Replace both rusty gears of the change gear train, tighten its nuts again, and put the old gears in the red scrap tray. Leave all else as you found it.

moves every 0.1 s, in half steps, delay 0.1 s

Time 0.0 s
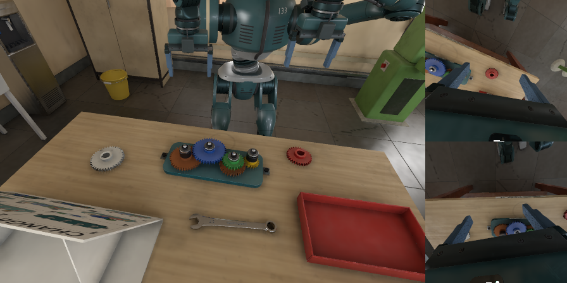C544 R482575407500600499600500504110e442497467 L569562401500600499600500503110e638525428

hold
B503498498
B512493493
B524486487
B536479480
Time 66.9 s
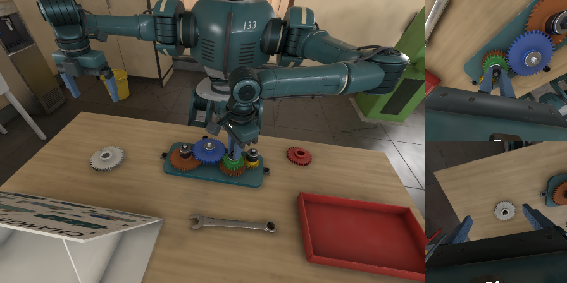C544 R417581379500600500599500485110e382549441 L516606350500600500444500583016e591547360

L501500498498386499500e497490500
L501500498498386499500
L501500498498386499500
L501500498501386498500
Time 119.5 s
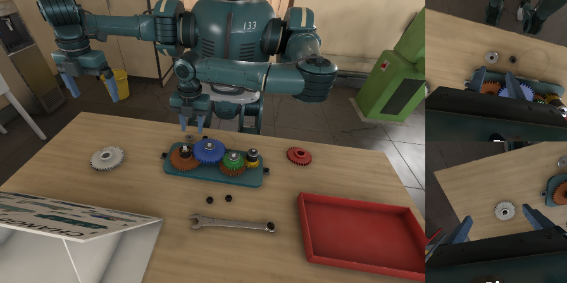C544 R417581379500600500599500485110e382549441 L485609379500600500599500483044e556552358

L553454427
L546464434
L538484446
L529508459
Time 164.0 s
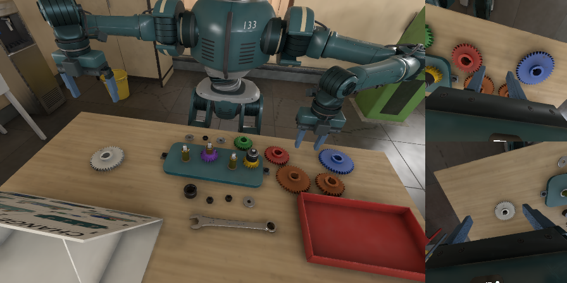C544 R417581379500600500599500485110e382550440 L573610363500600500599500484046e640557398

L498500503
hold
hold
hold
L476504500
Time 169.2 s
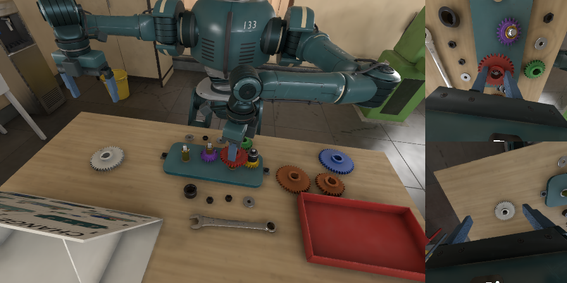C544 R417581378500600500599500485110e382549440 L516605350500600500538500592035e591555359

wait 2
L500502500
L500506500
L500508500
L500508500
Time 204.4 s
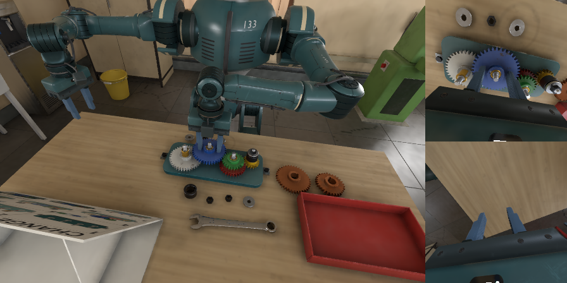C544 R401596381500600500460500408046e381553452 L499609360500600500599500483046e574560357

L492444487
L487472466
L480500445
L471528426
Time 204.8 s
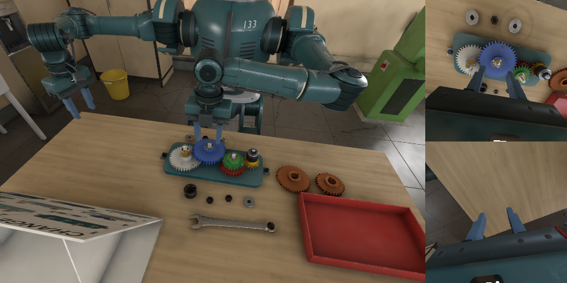C544 R401596381500600500460500408046e381553452 L497600357500600500599500483046e572556357

L466542415
L467544418
L473540427
L478532438
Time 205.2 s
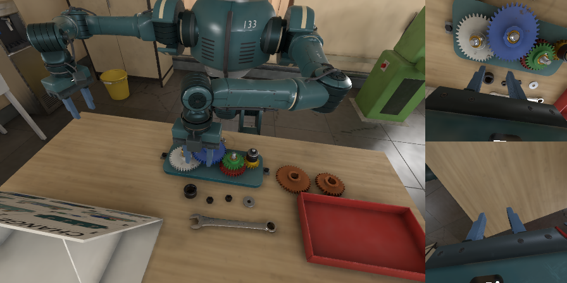C544 R401596381500600500460500408046e381553452 L490608339500600501599500483046e562559358

L481526450
L487518469
L493510483
L497504490
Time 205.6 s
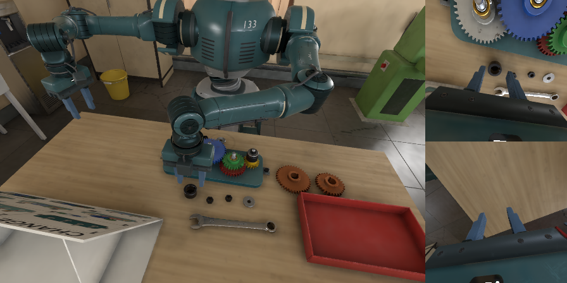C544 R401596381500600500460500408046e381553452 L487612330500600501599500483046e556560359

hold
hold
hold
hold
L500518500
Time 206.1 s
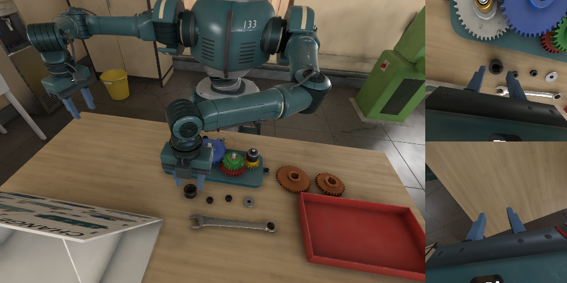C544 R401596381500600500460500408046e381553452 L486613329500600500599500483046e555560359

L500536500
L500538500
L498526499
L500514500
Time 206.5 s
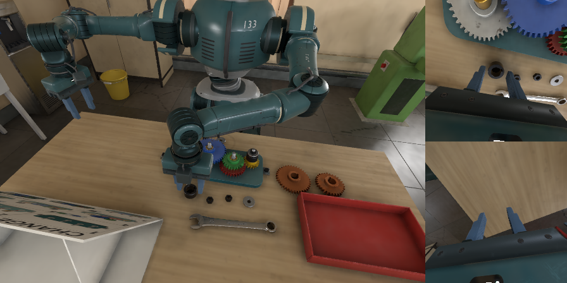C544 R401596381500600500460500408046e381553452 L486618329500600500599500483046e555562359

L500506500
hold
hold
L500500500500500500479
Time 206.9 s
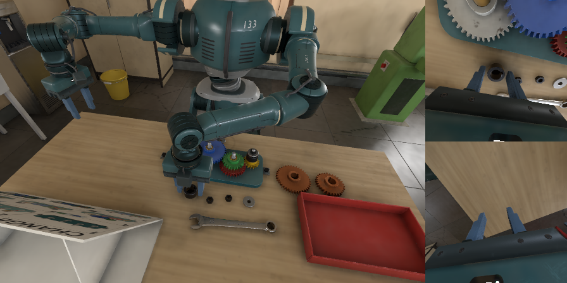C544 R401596381500600500460500408046e381553452 L486621329500600500599500483046e555563359

hold
hold
hold
L500496500
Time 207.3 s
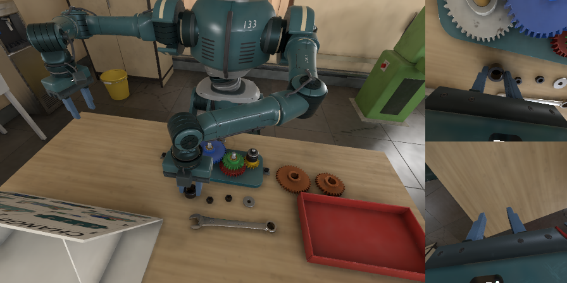C544 R401596381500600500460500408046e381553452 L486621329500600500599500483035e555563359

L500484500
L498468499
L498462499
L499464502
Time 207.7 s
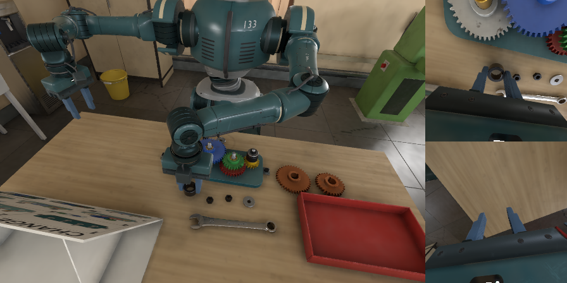C544 R401596381500600500460500408046e381553452 L486616329500600500599500483035e555562359

L499476502
hold
hold
hold
L499490516
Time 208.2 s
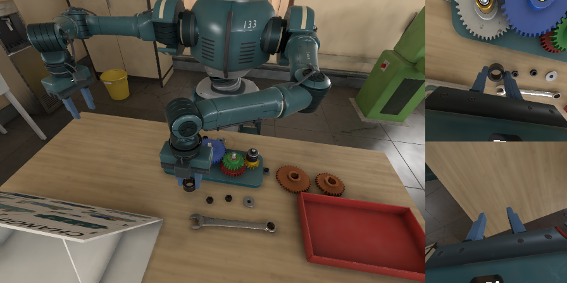C544 R401596381500600500460500408046e381553452 L486612329500600500599500483035e555559359

L494476537
L486458561
L484446579500498500500
L483444583
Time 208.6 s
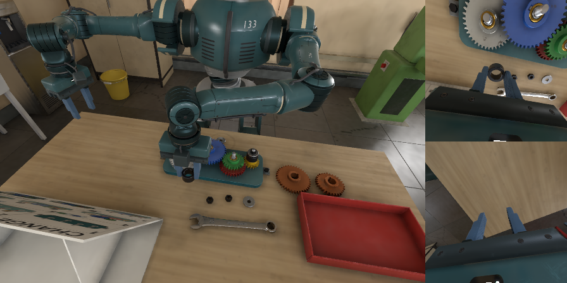C544 R401596381500600500460500408046e381553452 L485608336500600500599500483035e557557358

L484448579
L486464568501498498500
L490486556
L492516536
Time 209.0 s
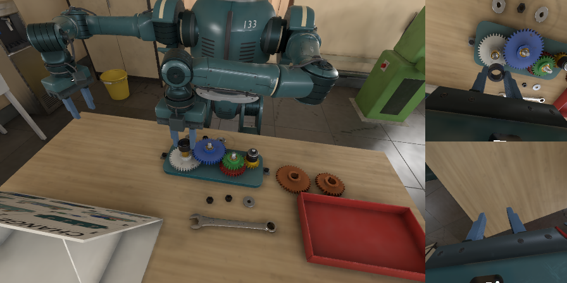C544 R401596381500600500460500408046e381553452 L482598352500600499599500484035e556553358

L496540517
L499542504
L500530500
L500514500
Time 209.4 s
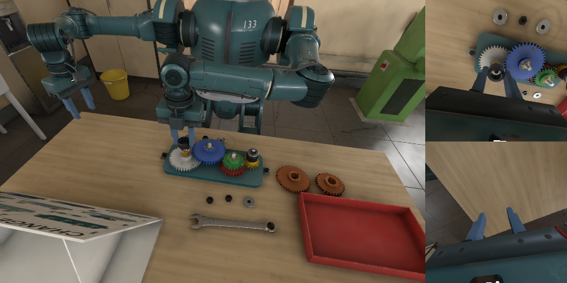C544 R401596381500600500460500408046e381553452 L481604357501600500599499485035e555557359

hold
hold
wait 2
L501502498
L501506498
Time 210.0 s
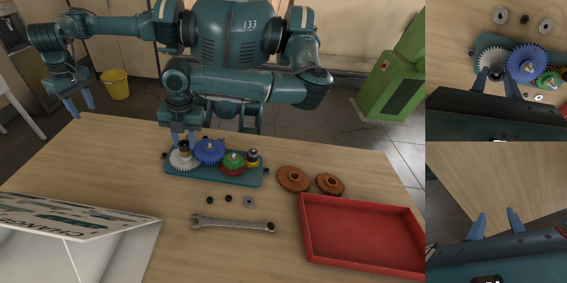C544 R401596381500600500460500408046e381553452 L481605357501600500599499485035e556557359

L501510498
L500510500
L502510501
L502510501
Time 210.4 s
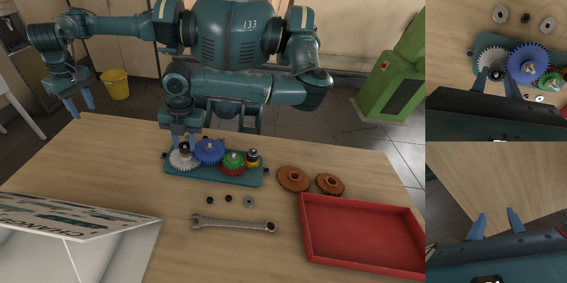C544 R401596381500600500460500408046e381553452 L481607357501600500599499485035e556558359

L499510502
L499508502
L499508502
L499510502
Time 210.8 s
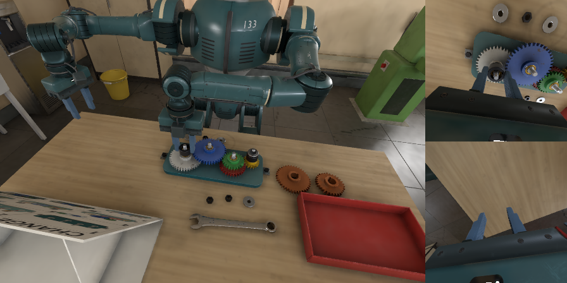C544 R401596381500600500460500408046e381553452 L481610357501600500599499485035e556559359

L499510502
L500510503
L502508501
hold
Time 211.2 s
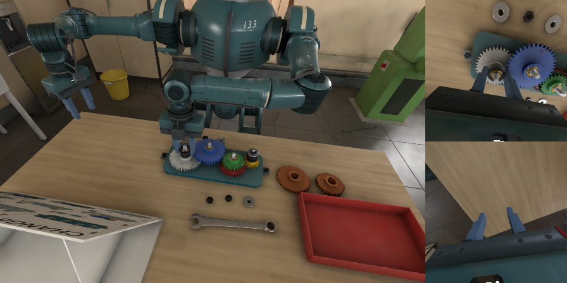C544 R401596381500600500460500408046e381553452 L481611357500600500599500485035e556560359

hold
L500500500
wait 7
L500500500500500500514
L500502500500500500511
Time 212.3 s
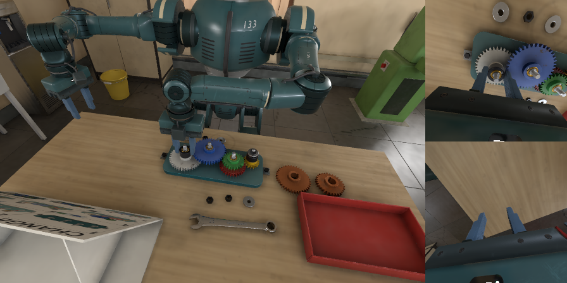C544 R401596381500600500460500408046e381553452 L481611357501600500599499485035e556560359

L500504500
L502504501
L502500501
L502482501
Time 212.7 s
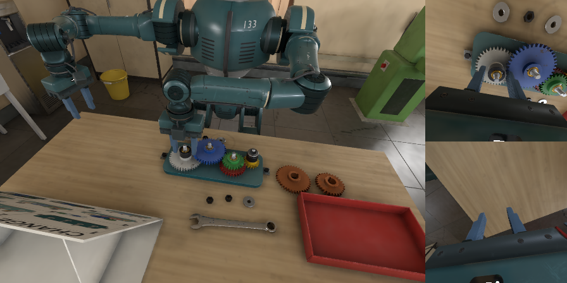C544 R401596381500600500460500408046e381553452 L481611357501600500599499485046e556560359

L500460500
L499442502
L499442512500500503503
L500464534
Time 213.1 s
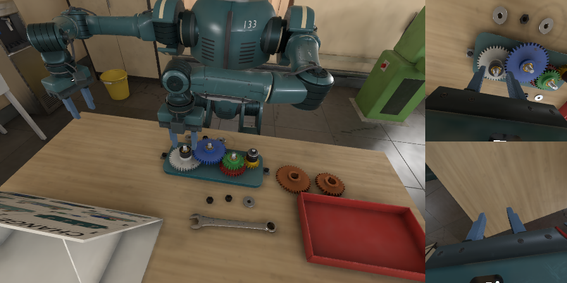C544 R401596381500600500460500408046e381553452 L481603358501600500599499485047e556555359

L501492554500500500495
L501520576
L501534589
L501540586500502500500
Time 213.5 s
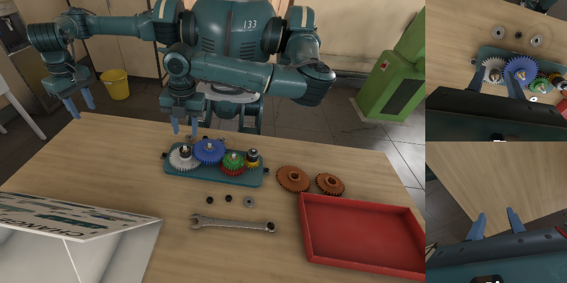C544 R401596381500600500460500408046e381553452 L481601368500600500599500485044e555555359

L500542573
L499548550
L501548527
L499540512
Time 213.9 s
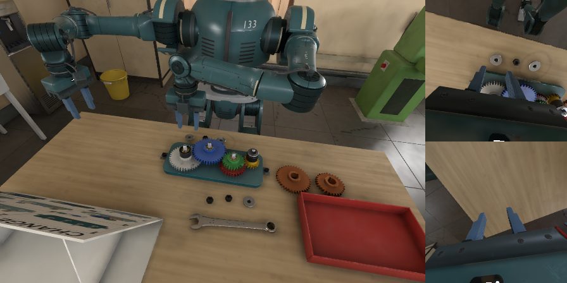C544 R401596381500600500460500408046e381553452 L481610383500600499599500484044e553560360

L500526503
L500512500
hold
L500500500
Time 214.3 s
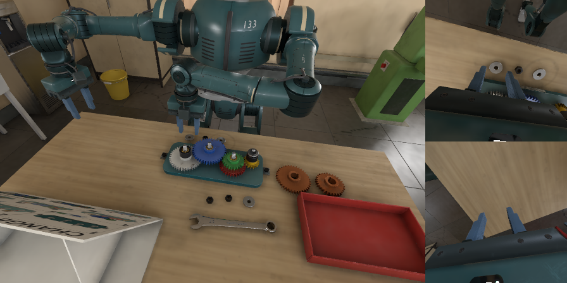C544 R401596381500600500460500408046e381553452 L481616385500600500599500484044e552563360

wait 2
L500516500
L500532500
L501534498
L500524500
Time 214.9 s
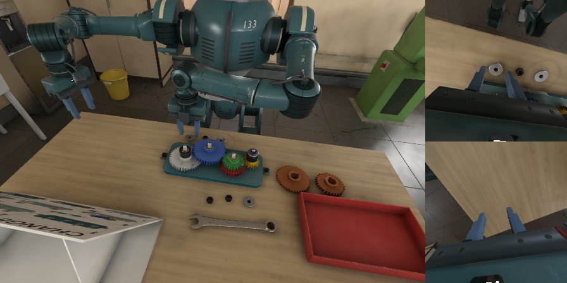C544 R401596381500600500460500408046e381553452 L481620385500600500599500484044e553565360

L500512500
L500504500
hold
L500500500500500500480
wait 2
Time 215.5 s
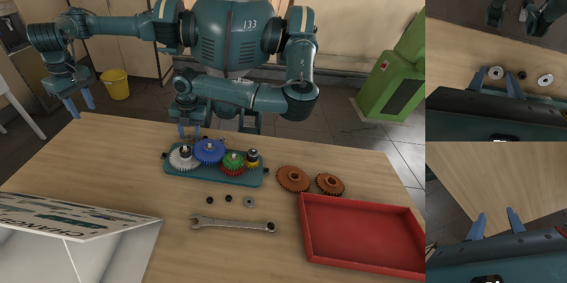C544 R401596381500600500460500408046e381553452 L481623385500600500599500484044e553567360

hold
hold
hold
hold
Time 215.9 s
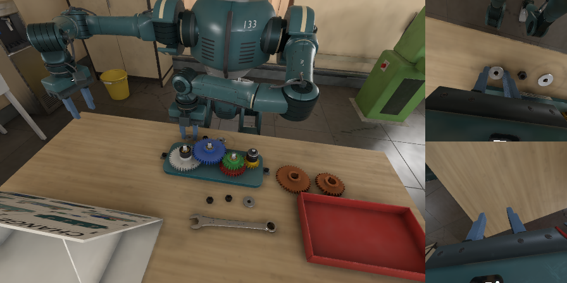C544 R401596381500600500460500408046e381553452 L481623385500600500599500484030e553567360

hold
L500492500500500500492
L500478500
L500466500
L500462500
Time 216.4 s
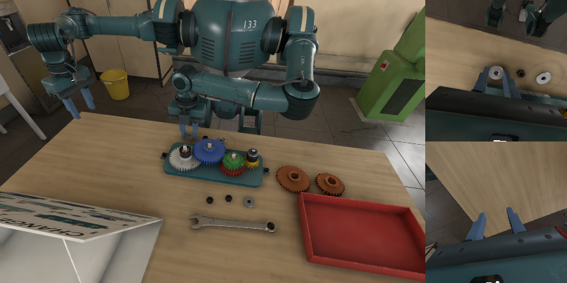C544 R401596381500600500460500408046e381553452 L481619385500600500599500484030e553564360

L500470500
hold
hold
L500500500
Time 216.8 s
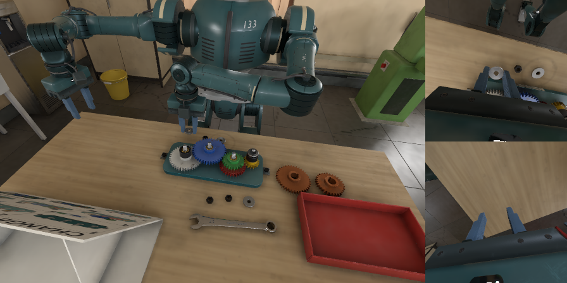C544 R401596381500600500460500408046e381553452 L481615385500600500599500484030e553562360

hold
L498490499
L500472497
L499454484
L500448466
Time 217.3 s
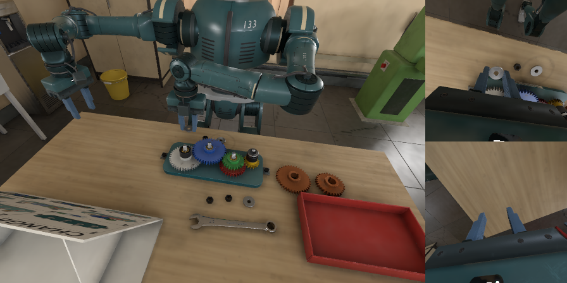C544 R401596381500600500460500408046e381553452 L481610383500600500599500484030e553560360

L500450441
L499458421
L499464414
L499470421
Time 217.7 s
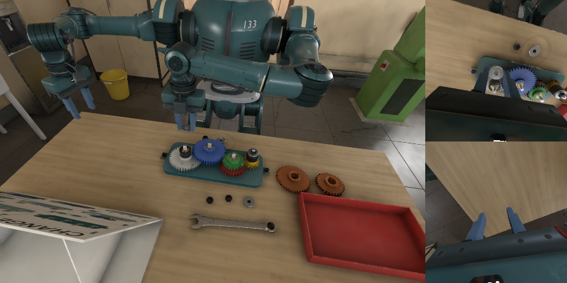C544 R401596381500600500460500408046e381553452 L481601371500600500599500484030e555555359

L500484434
L501508450
L501522467
L500524486
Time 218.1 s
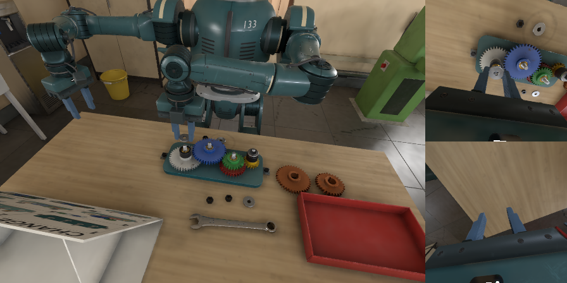C544 R401596381500600500460500408046e381553452 L481601357500600500599500484030e556554359

L498518496
hold
L500504500
hold
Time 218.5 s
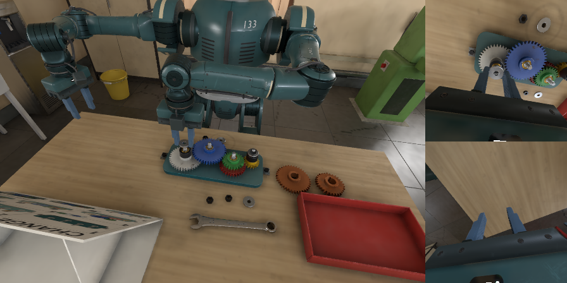C544 R401596381500600500460500408046e381553452 L481603357500600500599500484030e556555359

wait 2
L500502500
L500506500
L500510500
L500510500
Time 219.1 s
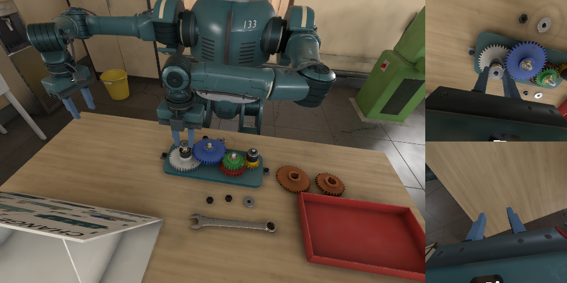C544 R401596381500600500460500408046e381553452 L481604357500600500599500484030e556556359

L500510500
L500510500
L500512500
L500512500
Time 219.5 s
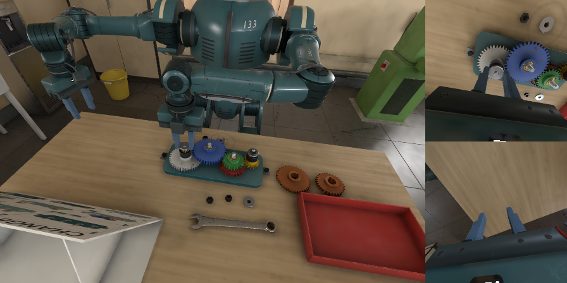C544 R401596381500600500460500408046e381553452 L481606357500600500599500484030e556556359

L500510500
L500510500
L500508500
hold
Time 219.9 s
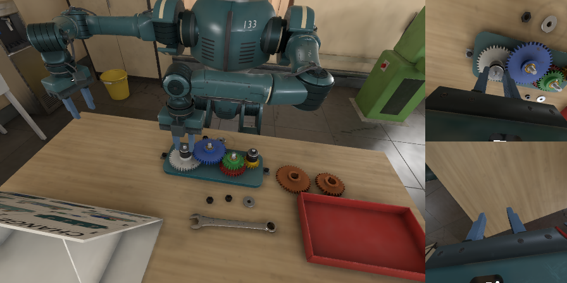C544 R401596381500600500460500408046e381553452 L481608357500600500599500484030e556558359

L500504500
hold
hold
L500500500
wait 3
L500500500500500500514
L500502500
L500504500
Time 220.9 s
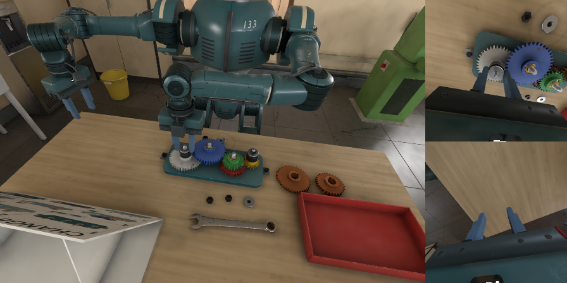C544 R401596381500600500460500408046e381553452 L481608357500600500599500484038e556558359

hold
L500492500
L500470500
L507450505
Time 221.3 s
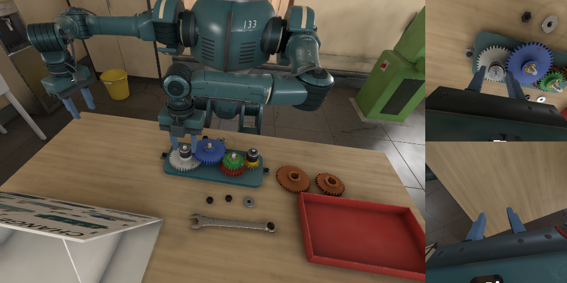C544 R401596381500600500460500408046e381553452 L481608357500600500599500484044e556558359

L517446517
L534458531
L557486552
L575510564
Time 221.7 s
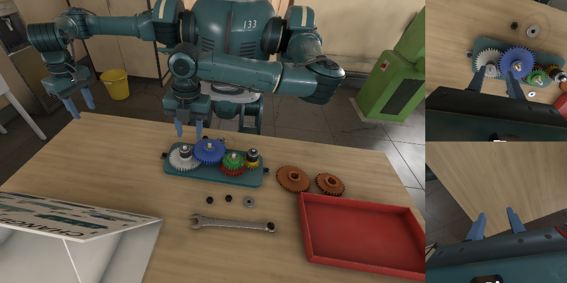C544 R401596381500600500460500408046e381553452 L488598363500600499599500484044e563553357

L585522574
L584526576
L572532565
L555542551
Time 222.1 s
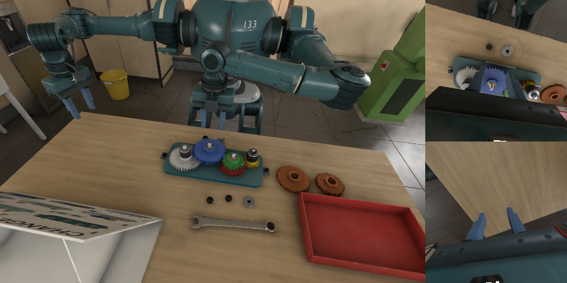C544 R401596381500600500460500408046e381553452 L505603378499600499599500484044e577557357

L531556529
L514560512
L503548502
L500530500
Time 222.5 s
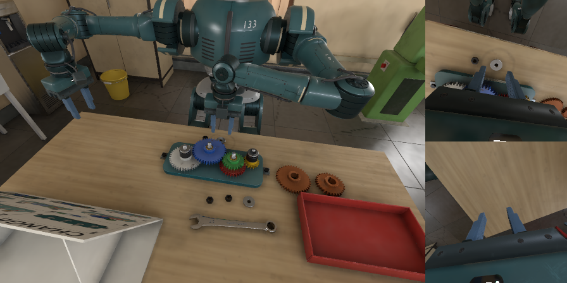C544 R401596381500600500460500408046e381553452 L509615382500600500599500484044e580563358

L500514500
hold
hold
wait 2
L500484500
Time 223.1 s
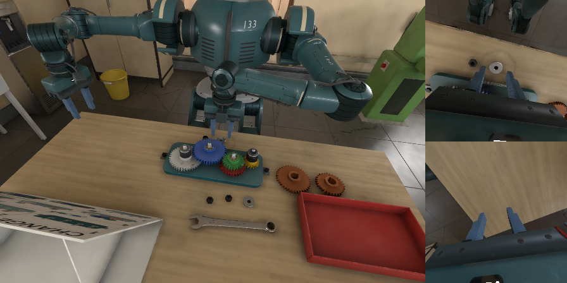C544 R401596381500600500460500408046e381553452 L509616382500600500599500484044e581564358

L500468500
L500466500
L500482500
L500510500
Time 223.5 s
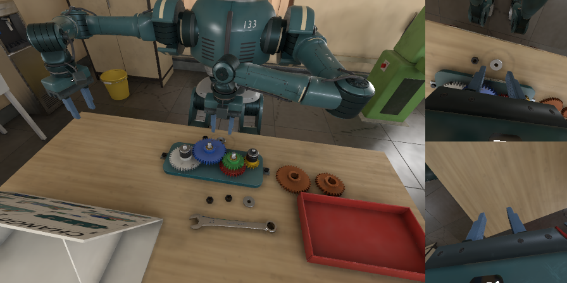C544 R401596381500600500460500408046e381553452 L509611382500600500599500484044e580561358

L500538500
L502550501
L501548498
L500536500
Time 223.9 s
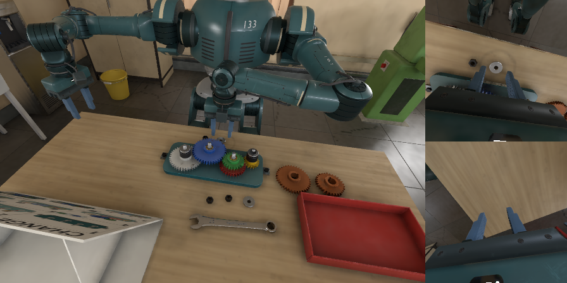C544 R401596381500600500460500408046e381553452 L509617382500600500599500484044e581564358

L500524500
L500512500
hold
hold
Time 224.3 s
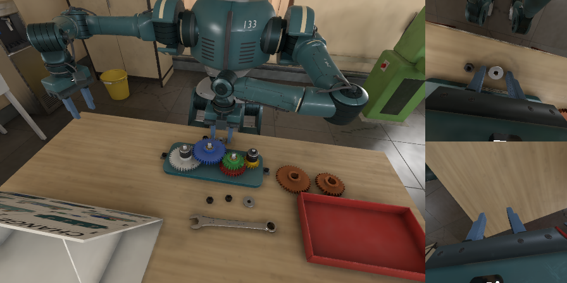C544 R401596381500600500460500408046e381553452 L509623382500600500599500484044e581567359

L500500500500500500480
hold
hold
hold
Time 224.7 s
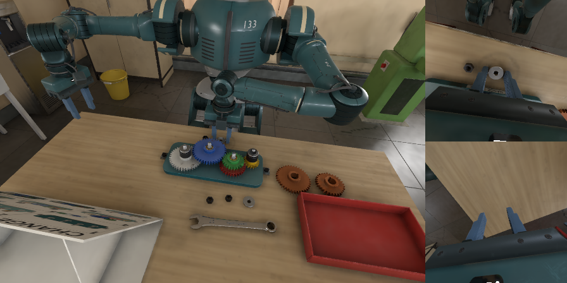C544 R401596381500600500460500408046e381553452 L509623382500600500599500484031e581567359

L500498500
L500484500500500500491
L500470500
L500462500
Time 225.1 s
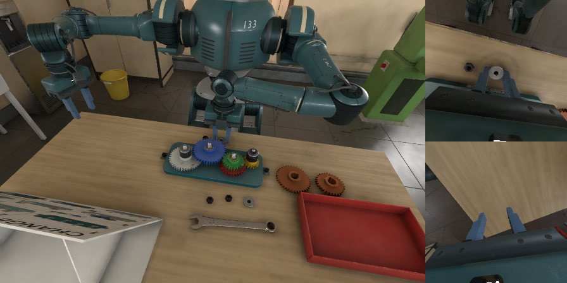C544 R401596381500600500460500408046e381553452 L509622382500600500599500484030e581567359

L500464500
L500478500
hold
hold
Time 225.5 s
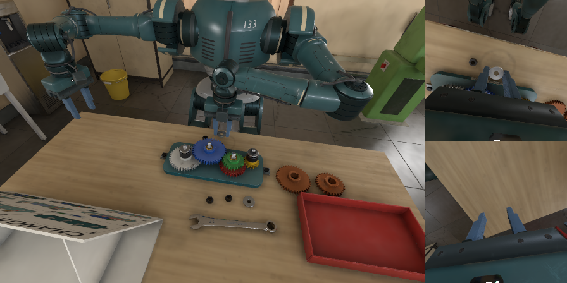C544 R401596381500600500460500408046e381553452 L509615382500600500599500484030e581563358

L498476496
L494452491
L486440468
L475444446
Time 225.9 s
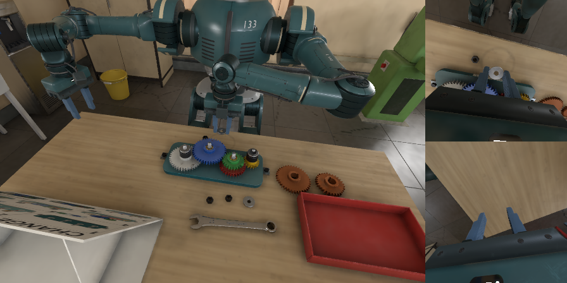C544 R401596381500600500460500408046e381553452 L509610381500600500599500484030e580561358

L467450428
L463460423
L468482431
L475506448
